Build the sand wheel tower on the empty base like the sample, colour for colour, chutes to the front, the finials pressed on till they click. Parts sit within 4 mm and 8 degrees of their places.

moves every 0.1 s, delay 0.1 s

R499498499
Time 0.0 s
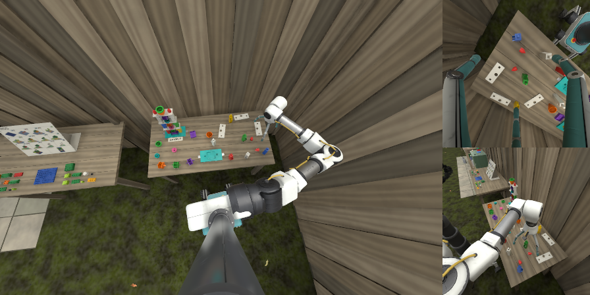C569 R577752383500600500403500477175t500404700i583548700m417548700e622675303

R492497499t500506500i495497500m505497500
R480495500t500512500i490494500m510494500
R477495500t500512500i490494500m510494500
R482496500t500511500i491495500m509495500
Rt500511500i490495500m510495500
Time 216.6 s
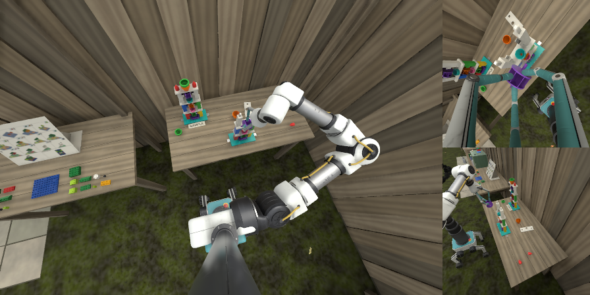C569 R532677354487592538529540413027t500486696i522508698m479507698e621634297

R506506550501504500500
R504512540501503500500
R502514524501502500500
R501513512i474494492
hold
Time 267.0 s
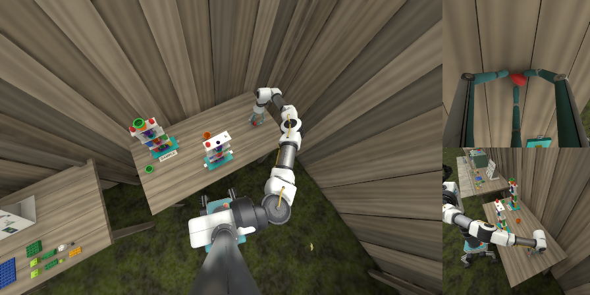C569 R563769407500599488504488401043t500472699i523513699m476514699e581664332

hold
Rt500505500i495497500m505498500
Rt500511500i490494500m509495500
Rt500511500i490494500m510494500
Rt500503499i496498499m504498499
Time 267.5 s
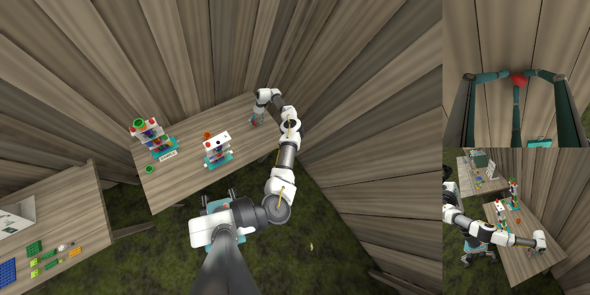C569 R563769407500599488504488401035t500476699i521512700m479512699e581665332

Rt500506497i490495496m510494496
Rt500512495i482490492m517490493
R500496498t500515495i480489492m520489492
R500492498t500513496m519490493
R499486498m519490493
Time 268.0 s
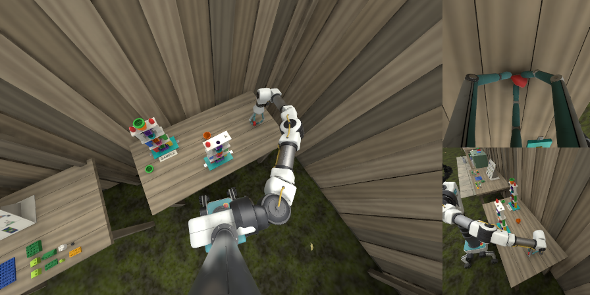C569 R563769407500599488504488401026t500481698i517509698m483510698e581665332

R499478499
R499476499
R499478498
R499485498
hold
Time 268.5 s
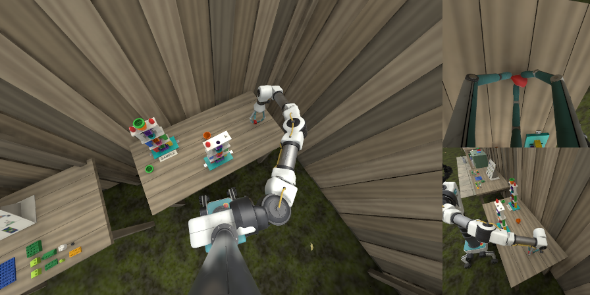C569 R563763407500599488504488401026t500482697i517509698m483510698e583660332

hold
hold
hold
R497493496499498501500
R494487492499496504500
R490475486499491508500
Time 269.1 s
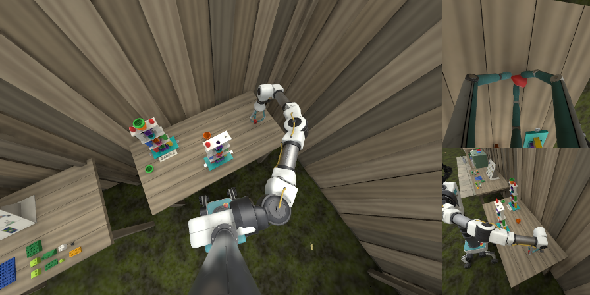C569 R563760406500599488505488401026t500482697i517509698m483510698e584659331

R486464480500486513500
R480454474500480518500t500511497m520490493
R477447469501477521500
R475443467502476523500
R474441466503475524500
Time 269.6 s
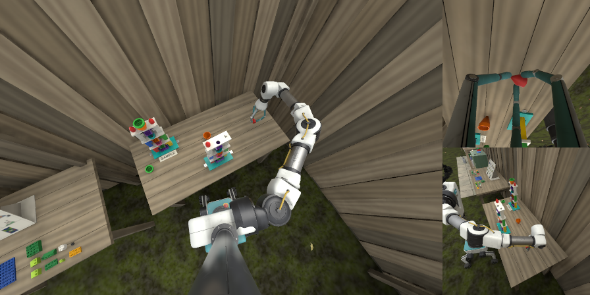C569 R556747399485598486527491404025t500481697i517509698m483510698e595653325

R474441466504475524500i480491493e530493476
R473442466505476524500e527496477
R473442466507477524500e526498477
R473443466508477525500e524502477
R474442466510478525500e522502479
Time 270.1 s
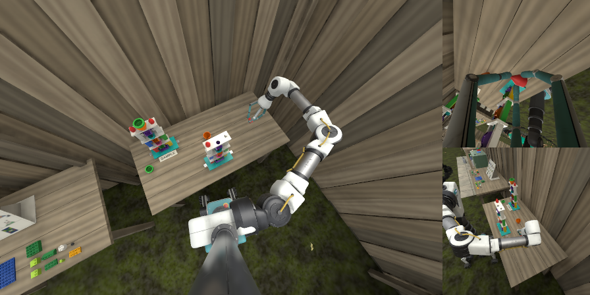C569 R544722385458589483558511419025t500481697i517509698m483510698e608649314

R473443466511479525500e520504480
R473443466512480525500e519504479
R473444465513480525500e517505480
R473444466514481525500
R473444465515482526500
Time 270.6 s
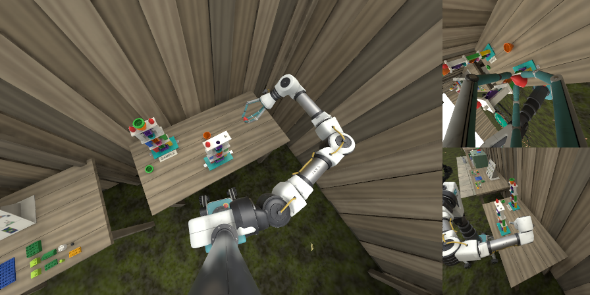C569 R530696370433572480569549447025t500481697i517509698m483510698e618651304

R472445465516484526500
R471449464517485526500
R468457461518487526500
R465468458519488526500i480492493
R462482454519490525500
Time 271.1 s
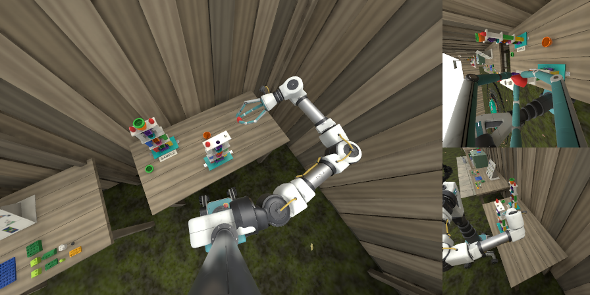C569 R517675356416550478554581477025t500481697i517509698m483510698e624654295

R461495454519491524500
R466506459516493520500
R473513468512495515500
R483515480507497509500t500510498m521491492
R491514489504499505500
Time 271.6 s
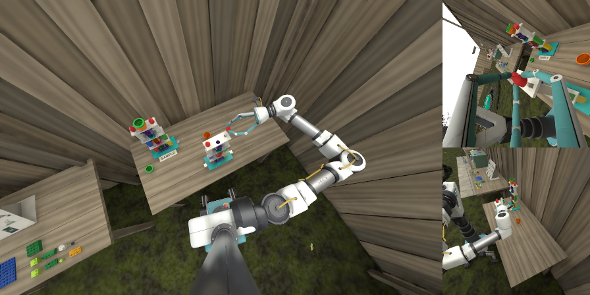C569 R503672341407530477531595502025t500482697i516509698m483510698e628658289

R496509495
hold
hold
hold
hold
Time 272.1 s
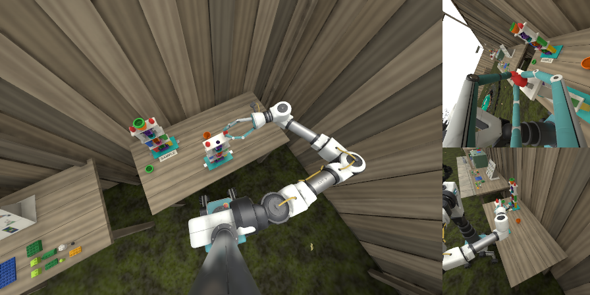C569 R501676339406527478526596505025t500482698i517509698m483510698e629659288

hold
hold
R499499499
R499500499
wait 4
R500499498
R500500498
R501502497
R501503497
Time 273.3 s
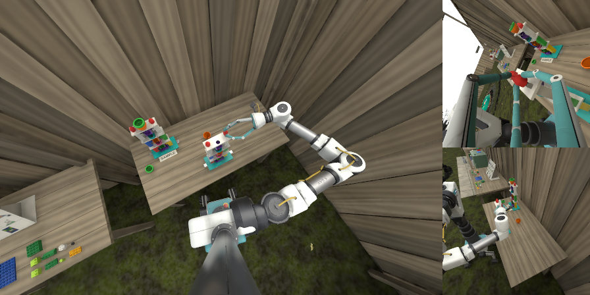C569 R501677339406527478526596505025t500482698i517509698m483510698e629659288

R501504498
R500505498
R500506499
R499506499
R499506499
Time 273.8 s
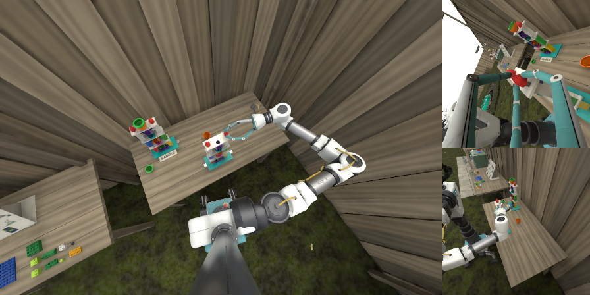C569 R502679339406527477526596505025t500482698i517509698m483510698e629660287

R499506498
R499506499
R500505499
R500504499
R499503499
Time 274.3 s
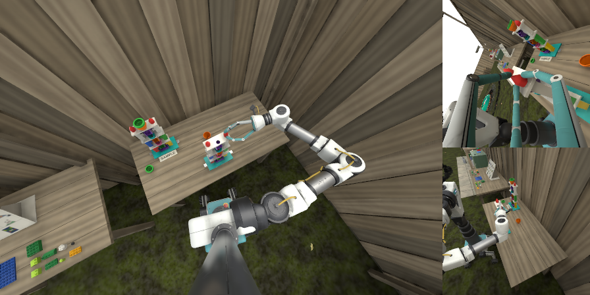C569 R502682339406527477526596505025t500482698i517509698m483510698e629660287

hold
R499501498
Ri479493493
hold
hold
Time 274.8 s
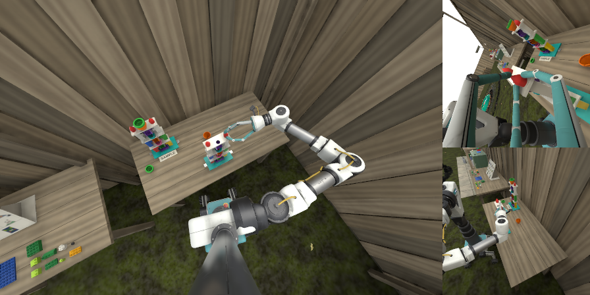C569 R502682339406527477526596505025t500481698i517509698m483510698e629660287

R499499499
hold
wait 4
Rt500507498i487495496m514495495
Rt500502499i497499499m503499499
R500499499t500499500i501500500m499500500
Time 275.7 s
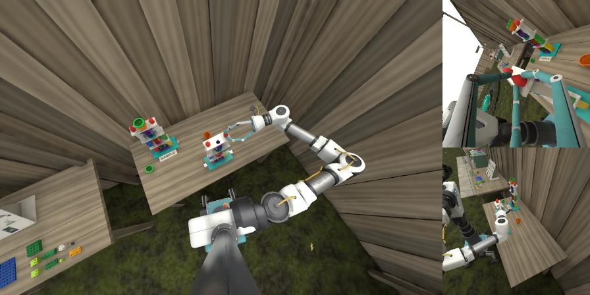C569 R502682339406527477526596505026t500481698i516509699m483510698e629660287

Rt500499500i501501500m499501500
Rt500498500i501501500m499501500
Rt500498500i502502500m498501500
Rt500494500i505503500m496503500
Rt500494501i505503500m496503500
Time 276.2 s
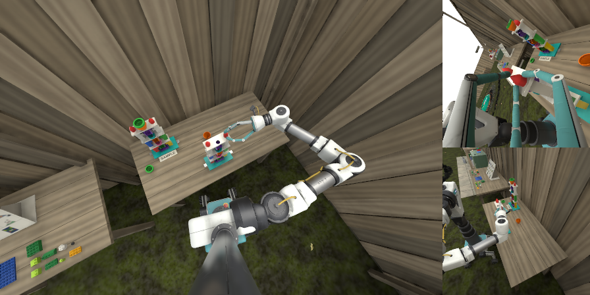C569 R502682339406527478526596505032t500478698i519511699m480511699e629660287

hold
Rt500498501m498501501
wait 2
Ri501501501
hold
R500498499
R503496500
R508494501
R516489503500500499500
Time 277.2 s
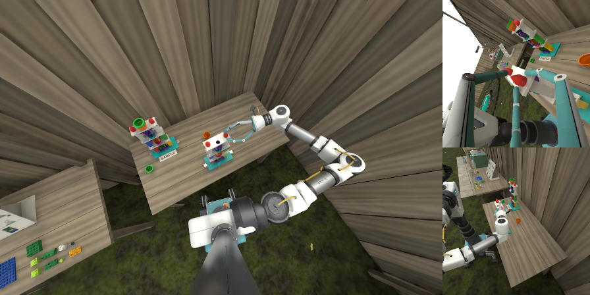C569 R502682339406527478526596505044t500472699i525514700m475514700e629660287

R521485504501500497500
R521480504502499491500
R515479502504499484500t500504500i496498500m504498500
R505480500506499475500t500509500i491495500m509495500
R494482497508500468500t500512500i489493500m511494500
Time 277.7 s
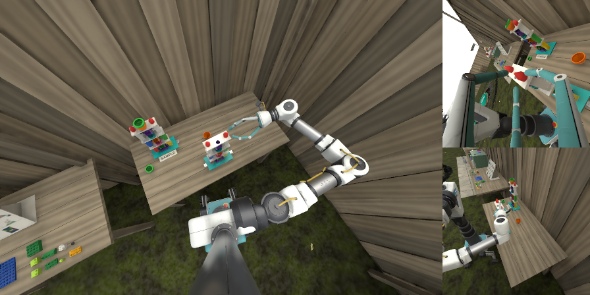C569 R510677340409535478534594507043t500473699i524514700m476514700e630658285

R486485496509500463500t500512500i489493500m511494500
R482489496510500460500t500502500i496498499m503498499e469469549
R480491496510501459500t500513495i483490493m517490493e460461554
R479493495511501459500t500503500i497498500m503498500e453454552
R478493494511501459500t500510497i488493496m512493496e445450551
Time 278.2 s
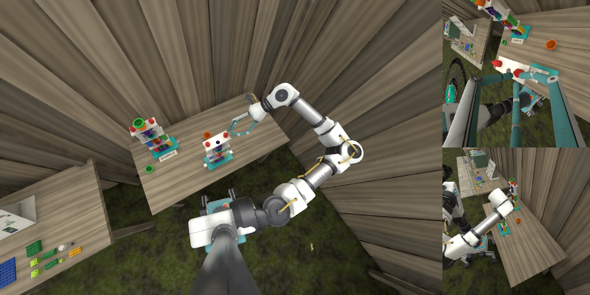C569 R507675339442580485578560518002t500491697i506503697m494503696e616644306

R477494494511500460500t500494503i505503503m495503503e437446547
R479495494509500463500t500499501i500500501m500500501
R481496495508500468500t500501500i497499499m503499499
R487498495506501476500t500501501i501501501m499501501
R491499496505500484500t500500501
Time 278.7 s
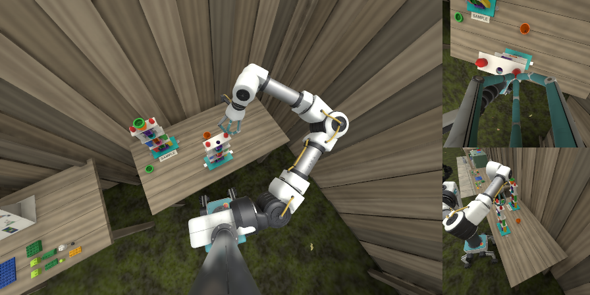C569 R503675338490599497597510523001t500491698i505503698m495503698e591625322

R496499497
hold
hold
hold
hold
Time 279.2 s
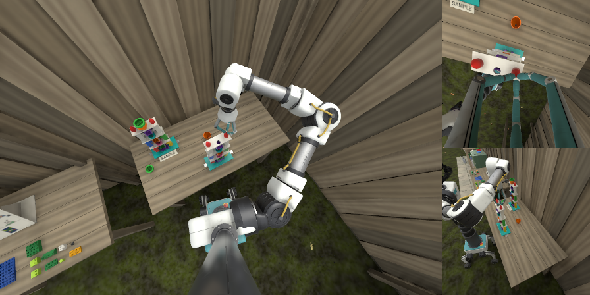C569 R502675338500600500597500523006t500490700i508504700m492504700e587622324

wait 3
R499500499
R498502498
R498504498
R498505498
R499506498
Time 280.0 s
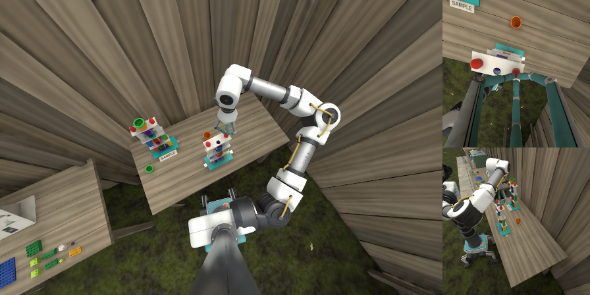C569 R502676338500600500597500523006t500490700i508504700m492504700e587622324

R499506498
R499506498
R499506498
R499506498
R499506499
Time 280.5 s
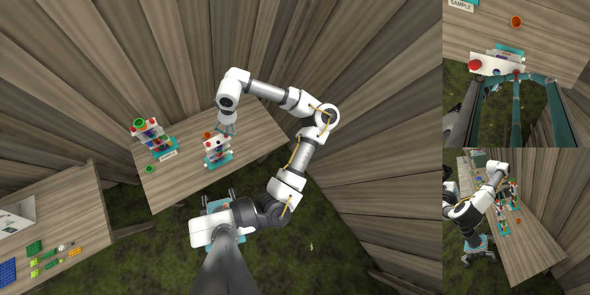C569 R502678338500600500597500523007t500490700i508505700m492505700e587624324

R499507499i500501500
R499509499
R499510499
R499512499
R500513499
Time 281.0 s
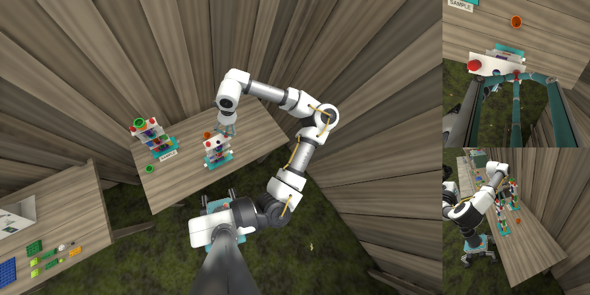C569 R502680338500600500597500523009t500490700i510506699m491505699e587624325

R500514500t500500499i498499500
R500515500i499500500m500499500
R500516500t500505498i494496498m506497498
R500517500t500508498i490494497m510494497
R500519500
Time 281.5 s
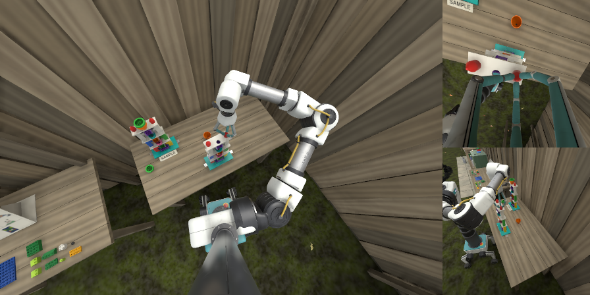C569 R502681339499600501597500523013t500490698i512507699m489507699e588626326

R500521500
R499500501500500500500
R500500501499500499500
hold
Rt500508498
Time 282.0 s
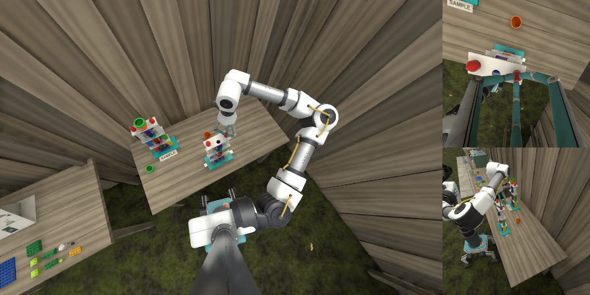C569 R502680339500600500597500523012t500490699i512507699m489506699e587625325

R500502498500500500500m510495497
hold
Rt500507498i491495497m509495497
R499495498t500503499i496498499m504498499
R499485498t500499500i501500500m499500500
R499476498
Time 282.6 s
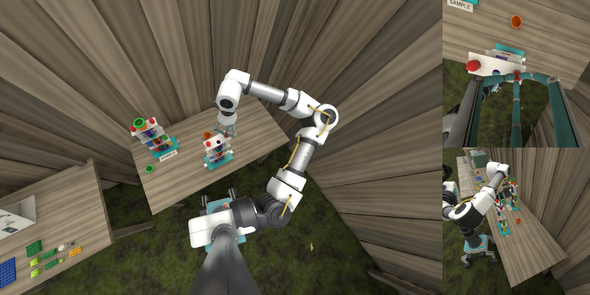C569 R502680338500600500597500523012t500490699i512507700m489506700e587625325

R499470498t500497500i502501500m498501500
R499473498t500493500i505503500m494503500
R499480499t500493501m495503500
R499487499
hold
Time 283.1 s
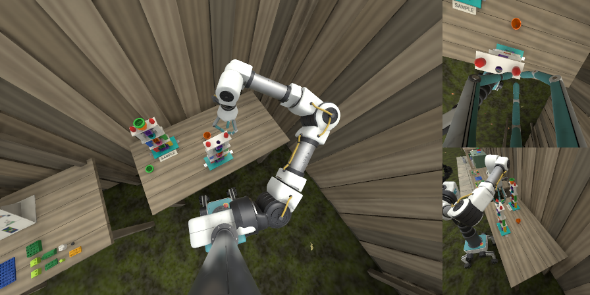C569 R502670338500600500597500523024t500482700i516509699m484509700e586621324

Rt500499500
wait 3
R498496500
R495493502
R488490510500501500500e487493503
R479489519t500497500i502501500m498502500e479491506
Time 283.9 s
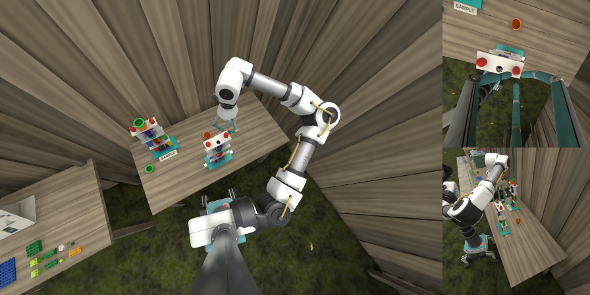C569 R501668339500600500597500523025t500481700i517509699m484509700e584620324

R468492531500502500500t500492500i507504500m493504500
R460498538500502500500t500487500i512507500m488507500
R459512540500503500500t500484500i515508500m485508500
R462525536t500485500i513508500m486508500
R470542529501503500500
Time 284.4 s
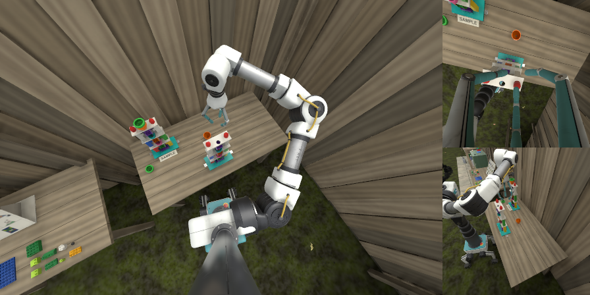C569 R488668352500600499598500520057t500465700i530517699m470517700e569619330

R477554522501503500500
R482564517501503500500e490526512
R484568515501503500500e492530512
R485570514501503500500e491531511
R485570514
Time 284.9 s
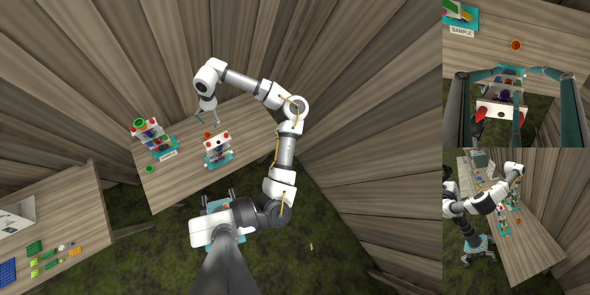C569 R480689361501600499599500516071t500458700i536521699m464521700e563627334

R484570514501503500500
R484570513
R485570514501503501500
R485570514501503501500
R486569514
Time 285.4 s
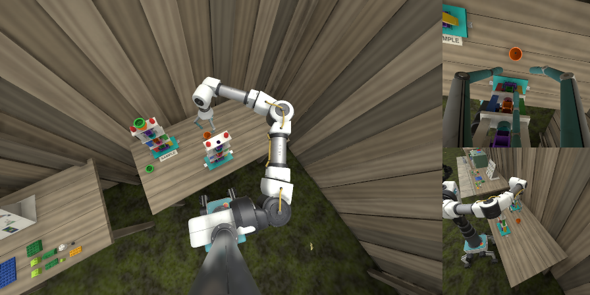C569 R473722368501600499599499512071t500458700i536521699m464521700e556645340

R486568512500502500500
R488562510500502500500e482532503
R491554507
R494539504
R497526501
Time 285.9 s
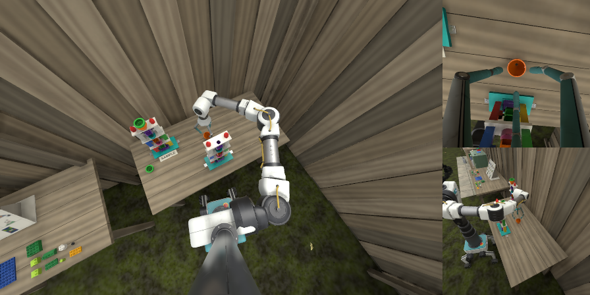C569 R469746373501600499600499509071t500458700i536521699m464521700e549655341

hold
R500505499
hold
hold
hold
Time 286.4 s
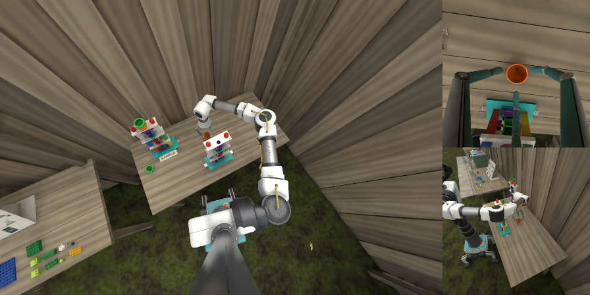C569 R468753373500600499600500509071t500458700i536521699m464521700e548659341

R500502500
R500506501501501500500
R500514501
R500519501t500501500m501500500
R500519500t500505499i494496499m506496499
R500514499t500501500i499499500m501499500
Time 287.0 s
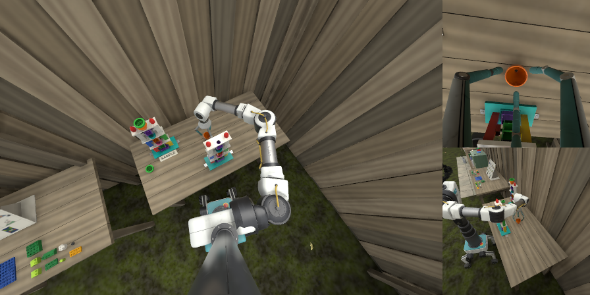C569 R468757374500600500600500508070t500459700i536521699m464521700e548662341

R499507499
R499503499
hold
Rt500503500i498499500m503499500
Rt500509500i496498500m508496500
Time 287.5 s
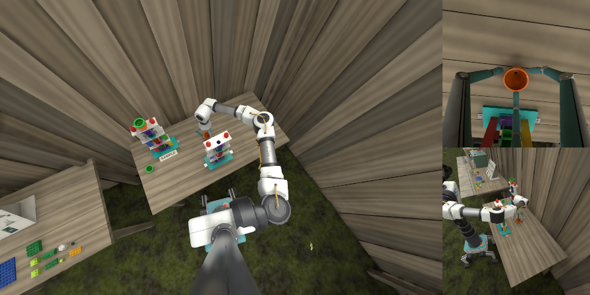C569 R468761374500600500600500508067t500460700i534520699m465520700e547663341

Rt500505500m505498500
Rt500505500i496498500m504497500
Rt500500499i496497500m500499500
Ri496497500
Rt500504499i497498499m505497499
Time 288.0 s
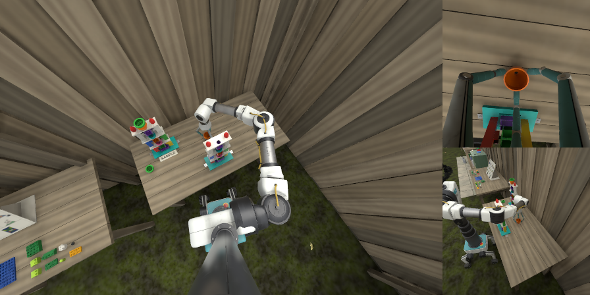C569 R468761374500600500600500508057t500466700i530517699m470518700e547663341

Rt500511499i490495498m513493497
Rt500518497i482490495m521488494
Rt500518496i479488494m522486493
R500498499t500516496
R500495499
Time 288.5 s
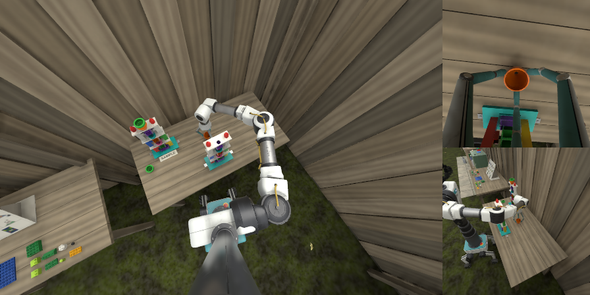C569 R468761374500600500600500508053t500468699i528517699m471518699e547663341

R500490499
R499482499
R499477499
R499477499
R500481498
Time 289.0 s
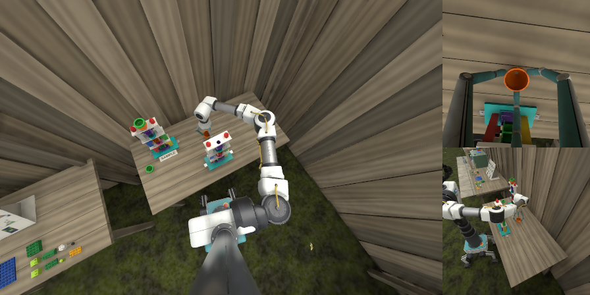C569 R468755374500600500600500508053t500468699i528517699m471518699e548661341

hold
R499493499
hold
hold
hold
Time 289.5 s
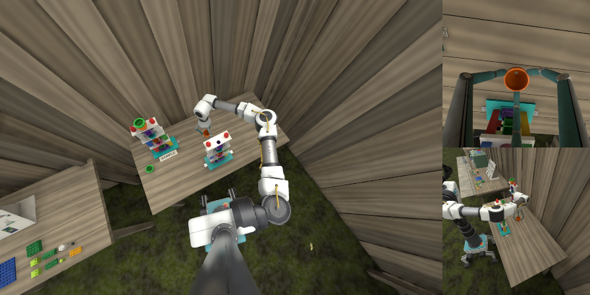C569 R468752374500600500600500508053t500468699i528517699m471518699e549659341

R501493497500499500500
R502486495500498500500
R504472491500496500500
R505458488500494500500
R506445484500492500500
R508435482500491500500
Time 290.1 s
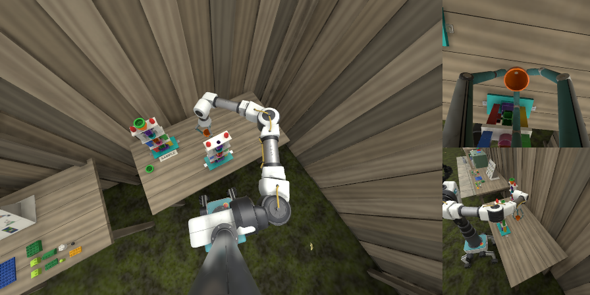C569 R469745372500600500599500512053t500468699i528517699m471518699e551655341

R509430480500490500500i479489494m521485494e518464495
R509428479500489500500e516464494
R509428479500489500500e514465493
R509428479500489499500e512467492
R510428480500490499500e512468491
